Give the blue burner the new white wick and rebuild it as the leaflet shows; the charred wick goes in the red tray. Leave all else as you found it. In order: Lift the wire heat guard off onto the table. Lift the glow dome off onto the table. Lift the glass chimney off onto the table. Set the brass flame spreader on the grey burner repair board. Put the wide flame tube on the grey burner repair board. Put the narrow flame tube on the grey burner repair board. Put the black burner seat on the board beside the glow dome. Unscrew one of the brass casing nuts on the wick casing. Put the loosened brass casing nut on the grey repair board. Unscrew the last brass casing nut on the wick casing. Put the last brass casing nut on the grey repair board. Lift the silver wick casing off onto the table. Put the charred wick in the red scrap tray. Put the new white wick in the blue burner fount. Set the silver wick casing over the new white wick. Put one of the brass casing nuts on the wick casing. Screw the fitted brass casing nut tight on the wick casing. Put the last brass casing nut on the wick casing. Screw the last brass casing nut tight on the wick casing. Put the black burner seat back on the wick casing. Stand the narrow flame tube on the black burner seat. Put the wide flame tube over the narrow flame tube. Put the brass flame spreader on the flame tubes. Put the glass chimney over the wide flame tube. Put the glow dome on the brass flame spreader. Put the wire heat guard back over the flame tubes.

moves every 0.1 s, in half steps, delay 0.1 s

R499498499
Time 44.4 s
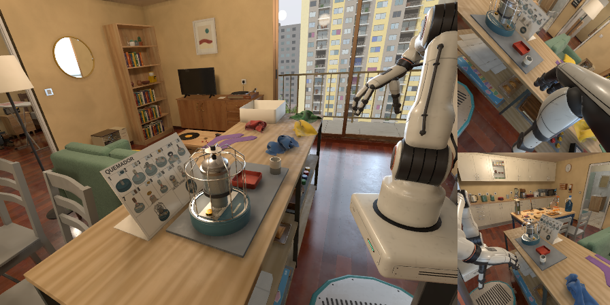C524 R662577503500600500402500519136t521485675i530648677m506649678r482650673l460647646e641499416

hold
Ri501500500m501500500r500485502l500497502
Ri503500500m502500500r501441491l502469509
Rm503500500r502418458l509424494
Ri502501500r503434425l510416453
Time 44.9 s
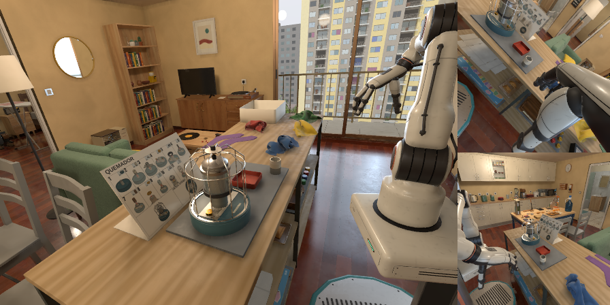C524 R662577503499600500402500519136t521485675i533648677m508649678r483584658l464603654e641499416

Rr502473443l505453435
Rr501495475l502490452
Rl500501485
R497500497i500499500r501500493l501500494
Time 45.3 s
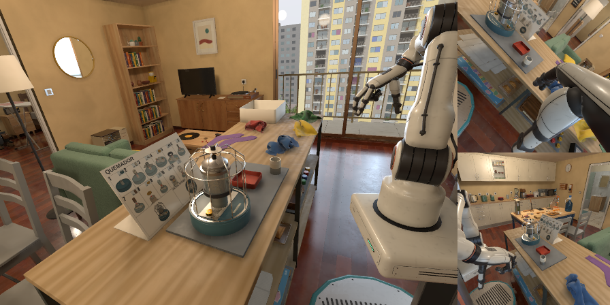C524 R662577504499600500402499519136t521484675i533648677m509649678r485556601l470555588e641499416

R487498494t500506502i500494501m500494500
R471496487500498500500t500511501i501490500m500488500r500501495
R447494479500496500500t500511501i501494499m500488500
R422492470500494500500t500511500i501496498m500488500
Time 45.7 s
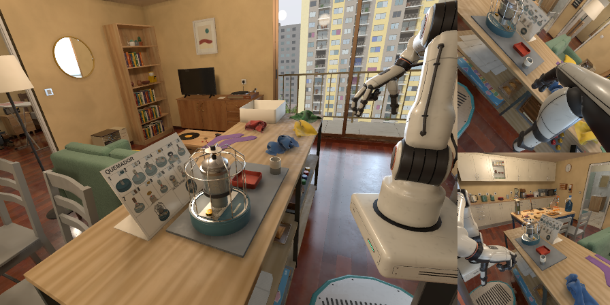C524 R658577502500600500402500518123t522493677i533636680m509640678r486557594l470555585e639498414

R405492462500492500500t500511500i500493499m500488500
R399490460500492500500t500511500i500489500m500488500
R397490458500492500500t500511500i500489500m500488500
R397490458501492501500t500511500i500488500m500488500
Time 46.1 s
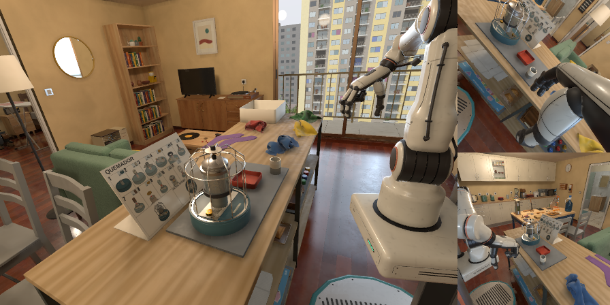C524 R635575493501600500401501512093t522509677i534624678m509622678r486557594l470555585e629495400

R397490458500494503500t500510500i500489500m500488500
R399490460500494503500t500509500i500488500m500488500
R398490461500492503500t500509500i500488500m500488500
R398490461499492504500t500509500i500488500m500488500
